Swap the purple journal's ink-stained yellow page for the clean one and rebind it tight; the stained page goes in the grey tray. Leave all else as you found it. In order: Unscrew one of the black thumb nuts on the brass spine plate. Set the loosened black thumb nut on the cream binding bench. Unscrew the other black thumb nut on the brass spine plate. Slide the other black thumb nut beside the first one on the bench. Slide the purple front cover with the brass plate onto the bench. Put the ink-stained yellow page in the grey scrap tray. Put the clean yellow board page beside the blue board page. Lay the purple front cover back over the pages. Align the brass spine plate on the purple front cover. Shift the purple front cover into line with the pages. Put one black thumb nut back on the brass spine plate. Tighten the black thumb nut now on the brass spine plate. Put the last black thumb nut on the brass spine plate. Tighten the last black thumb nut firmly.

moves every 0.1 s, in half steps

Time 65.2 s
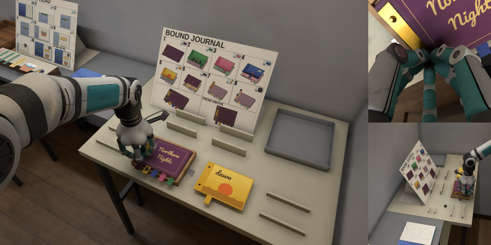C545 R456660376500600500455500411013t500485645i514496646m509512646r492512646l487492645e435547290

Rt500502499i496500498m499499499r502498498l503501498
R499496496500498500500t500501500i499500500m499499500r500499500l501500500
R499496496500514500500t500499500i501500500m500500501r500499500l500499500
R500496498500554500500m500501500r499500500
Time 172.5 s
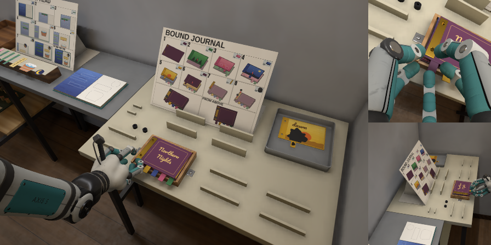C545 R450653368527555579566549443030t500477647i522493647m513519647r486518647l478493647e425531269

R508454574463486520500t500501500i499500500m500498500r501500500l501500500
R512464581460484516500
R515472585458482512500
R514484581455482511500
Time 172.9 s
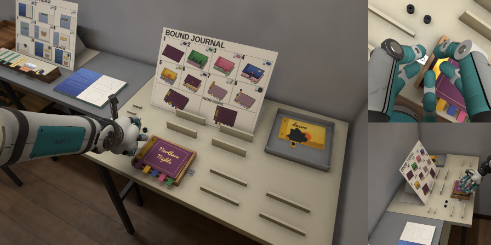C545 R452647386511578561569538438028t500478647i521493647m513518647r487518647l479493647e428532269

R514494573457484509500
R513500567458486506500
R511506557458486506500
R511514545460488504500
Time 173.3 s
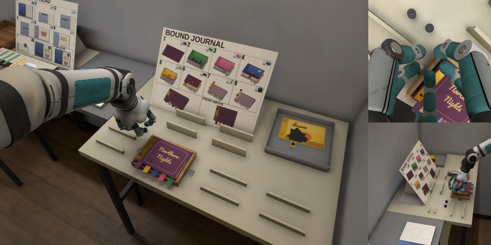C545 R455649399502594534574521436028t500478647i521493647m513518647r487518647l479493647e433543286

R510518539462488501500
R506520531464488501500
R504522522465490501500
R502520512473494499500
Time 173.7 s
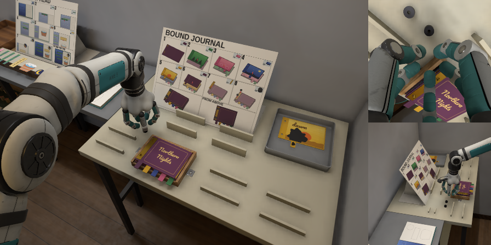C545 R457654405500600507579504439028t500478647i521493647m513518647r487518647l479493647e436561302

R501516506480496500500
R500508500
hold
R499496496500500500500
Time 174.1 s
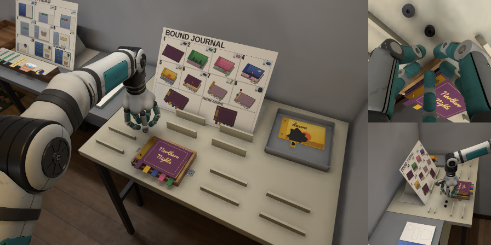C545 R457656405500600500580500440028t500478647i521493647m513518647r487518647l479493647e436569307

hold
hold
R500498500500490500500
R498500502500478500500
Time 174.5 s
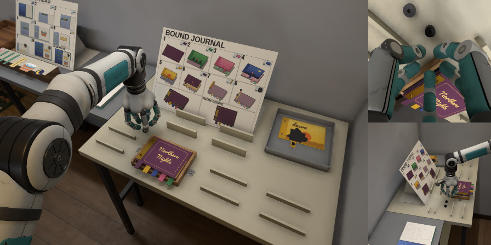C545 R457656405500600500583500444028t500478647i521493647m513518647r487518647l479493647e436570307

R497502505500460500500
R496504509500442500500
R494508513500420500500
R494512513500404500500
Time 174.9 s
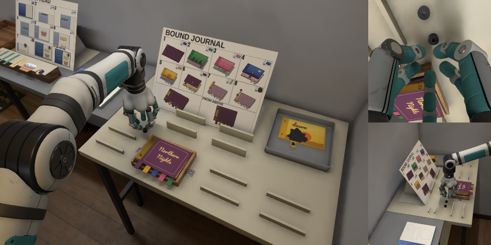C545 R456658408500600500600500491028t500478647i521493647m513518647r487518647l479493647e436574309

R496516511500398500500
R496518509500396500500
R495520507500394500500
R497520505502396500500
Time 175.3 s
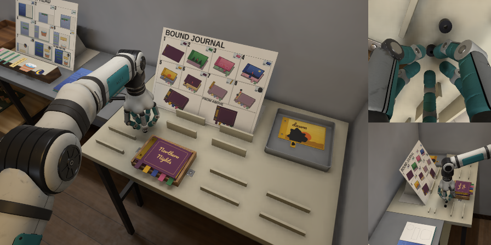C545 R455662411500600500577500564028t500478647i521493647m513518647r487518647l479493647e436579312

R498520502500410500500
R498516500500428500500
R500516498500450500500
R499512496500470500500
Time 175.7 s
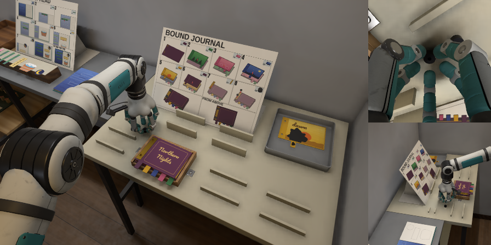C545 R455667411500600500539500592028t500478647i521493647m513518647r487518647l479493647e436582313

R499512496
R500514498502496500500t500502500i499500500m499499500r501499500l502500500
Rt500505500i495501500m497496500r503496500l505502500
Rt500505500m497496500
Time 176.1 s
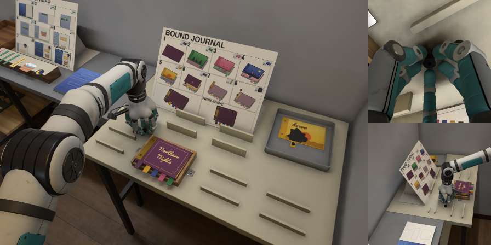C545 R455669411501600500535500593023t500482647i519494647m512516647r488516647l482494647e436583313

Rt500505500i495502500m497496500r503496500l505502500
R499500496t500505500i495502500m496495500r503495500l506502500
Rt500504500i495502500r503496500
Rt500502499i496501498m498497498r502497498l504501498
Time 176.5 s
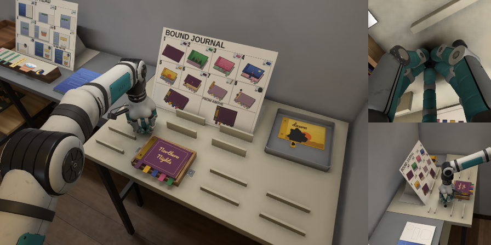C545 R455669411501600500536499593015t500486647i515495648m509513648r491513648l485496648e436583313

Rt500505496i492502494m495493494r505494494l508502494
Rt500506496i491503494m494493494r505493494l509503494
hold
Rt500505497i492502496m495494496r504494497
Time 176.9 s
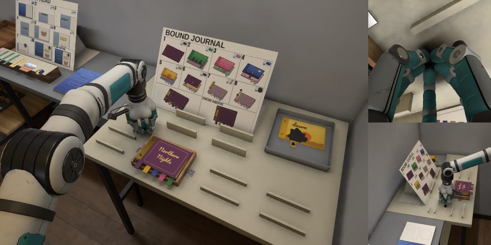C545 R455669411501600500536500593013t500486646i514496646m509512646r491512646l486496646e436583313

Rl508502496
hold
hold
R500494498500490500500
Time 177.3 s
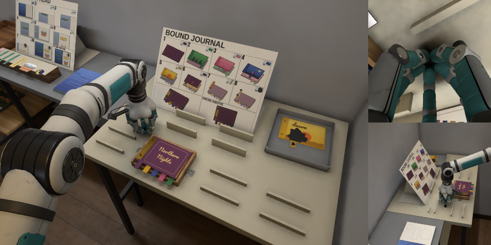C545 R455669411501600500535500594013t500486646i514495646m509512646r491512646l486496646e436583313

R500488498500478500500
R499480496500460500500
R501474494500444500500
R502468491500426500500
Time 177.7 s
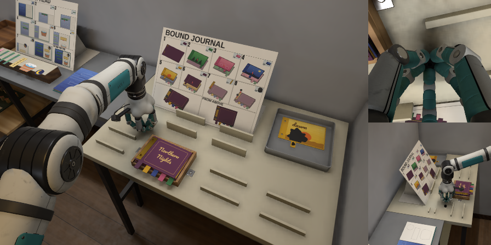C545 R455665411501600500501500600013t500486646i514495646m509512646r491512646l486496646e436581313

R502466489500410500500
R503464485500400500500
R504466481498396500500r505495496l509502495
R506470478498396500500
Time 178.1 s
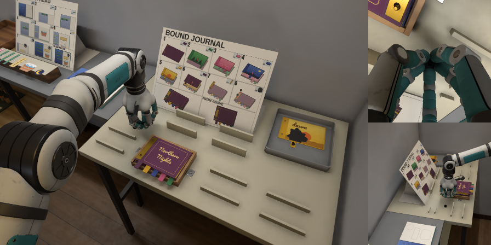C545 R456658408500600500433500574013t500486646i514495646m509512646r491512646l486496646e436575310

R506476476500398500500
R507476474500398500500
R508480470500398500500
R510484467500398500500
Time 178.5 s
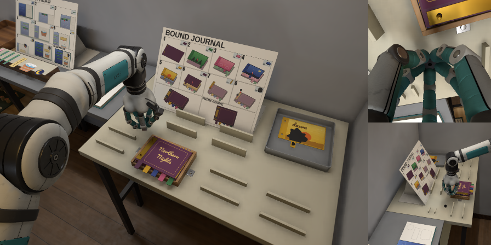C545 R458655403500600500400500507013t500486646i514495646m509512646r491512646l486496646e436568306

R510486466500398500500
R509486464500398500500
R511488461500400500500
R511492463500410500500
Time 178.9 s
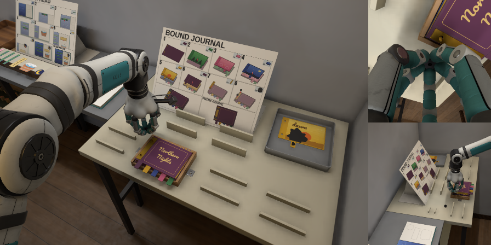C545 R460652395500600500422500437013t500486646i514495646m509512646r491512646l486496646e437560301

R508496468500426500500
R505496475500444500500
R504496481500460500500
R504498487500476500500
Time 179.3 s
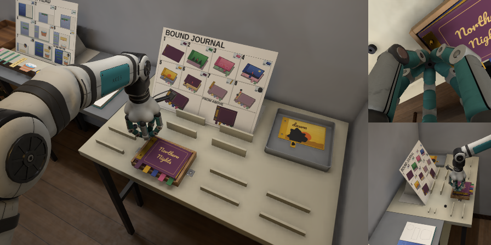C545 R461652391500600500452500412013t500486646i514495646m509512646r491512646l486496646e437555297

hold
hold
hold
R504498499
R509502502
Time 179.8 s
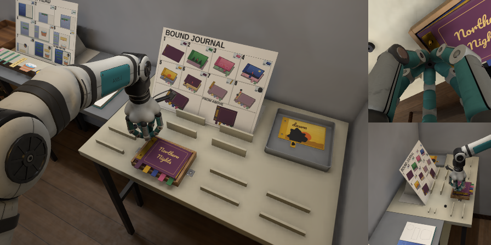C545 R462652391500600500453500412013t500486646i514495646m509512646r491512646l486496646e437555297

R513510504500502500500
R515514503
R511516502
R504514499
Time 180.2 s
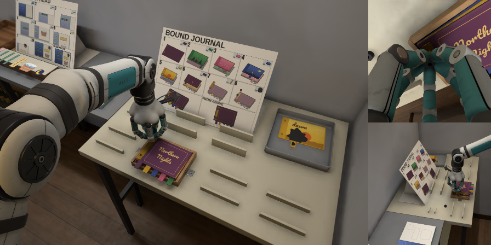C545 R464656392500600500453500412013t500486646i514495646m509512646r491512646l486496646e439558299

R500510498
R500508498
R500508498
R502508498
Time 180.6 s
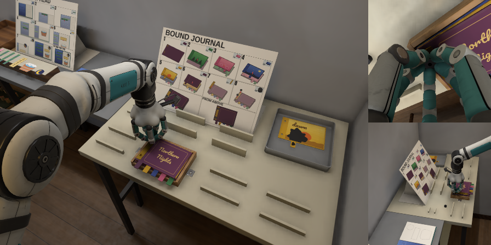C545 R464658392500600500453500412013t500486646i514495646m509512646r491512646l486496646e439559300

R501506496
R499506496
hold
hold
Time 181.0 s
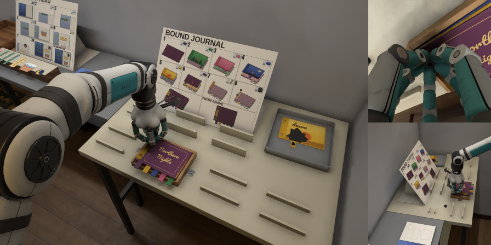C545 R465659392500600500453500412013t500486646i514495646m509512646r491512646l486496646e439559300

R500500498500544500500
R500500498500588500500
R500500498500604500500
R499500496500604500500
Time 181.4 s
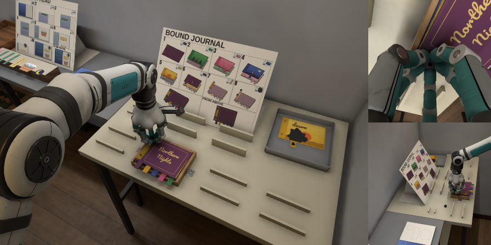C545 R465659392500600500411500454013t500486646i514495646m510511646r492512646l487496646e439559300

R499500496500606500500
R500500498500606500500
R498500498500606500500
R498500498500606500500i492503495r503495497l508501496
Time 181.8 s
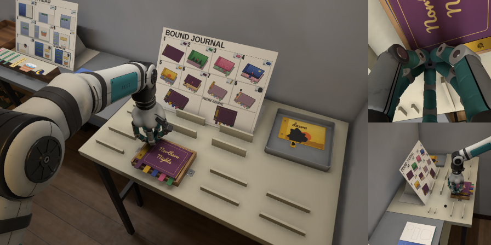C545 R465659392500600500405500531013t500486646i514495646m510511646r492512645l487496646e439559300

R498500498500606500500
R500500498500604500500
R500500498500604500500
R500500498500606500500
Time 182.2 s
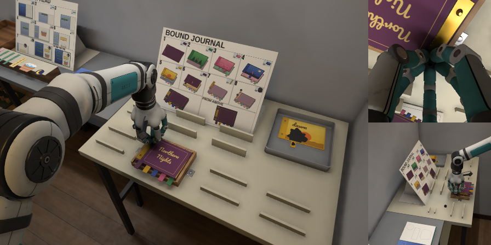C545 R465660392500600500453500588013t500486646i514495646m510511646r492512645l487495646e439560300

R500500498500606500500
R498500498502606500500
R498500498502606500500
R500500498500604500500
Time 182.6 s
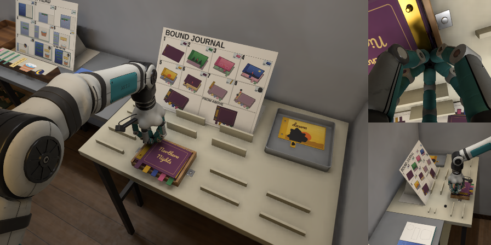C545 R465660392500600500529500596013t500486646i514495646m509511646r492512645l486495646e439559300

R500500498500604500500
R500500498500606500500
R500498498502606500500m494495497r503495498
R500500498502606500500
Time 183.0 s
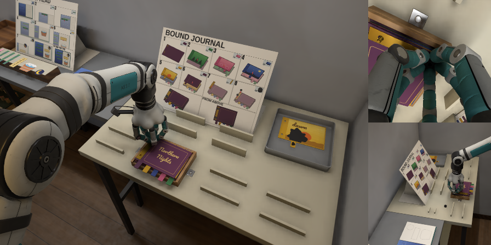C545 R464660392500600500588500547013t500486646i514495645m509511646r491512646l486495646e439560300

R500500498502606500500
R500500498500604500500
R500500498500604500500
R500500498500604500500
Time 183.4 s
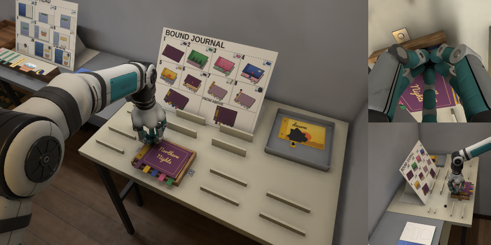C545 R464660392500600500596500472013t500486646i514495645m509512646r491512646l486495646e439560300

R500500498502606500500
R500500498502606500500
R500500498500604500500
R500500498500604500500
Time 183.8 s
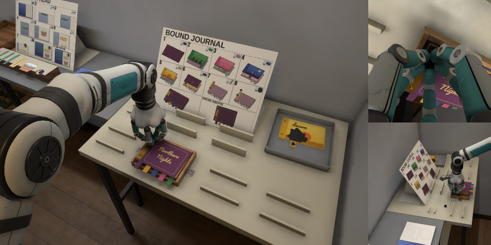C545 R464660392500600499548499412013t500486646i514495645m509512646r491512646l486495646e439560300

R500500498500604500500
R499498496502596500500
R499500496502558500500i492502496m494494495r504495496l509502495
R500500498500520500500
